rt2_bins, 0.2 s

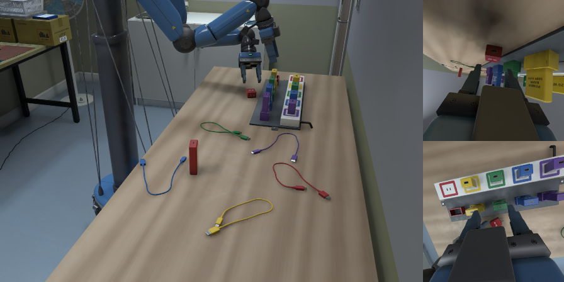R 605 -23 1033, 32 0 -95, 0 -100 0, 63. L 515 17 918, 25 -73 -64, 95 32 0, 54. Base. Camera 726 -1571 1478, -21 85 -48, 97 24 0

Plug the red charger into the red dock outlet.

0 126 99 132 128 124 130 84 128 118 125 128 128 128 108 128 128 128
